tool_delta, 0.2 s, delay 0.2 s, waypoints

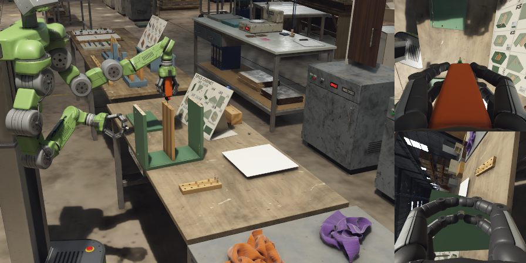R -324 770 1877, 97 19 -12, -22 93 -30, 0, tips 18 -8 130, 18 5 130, -18 13 130, -18 -11 131. L -159 729 2283, 0 100 0, 90 0 43, 35, tips 20 24 145, 18 -26 146, -18 -25 146, -18 26 146. Base. Camera 988, 0 39 92, 100 0 0

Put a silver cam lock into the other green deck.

R464543487519490449500t500501500i500499499m500496498r500504498 L500500499500500500485t499470485i499544477m499543477r499457478 B500500500
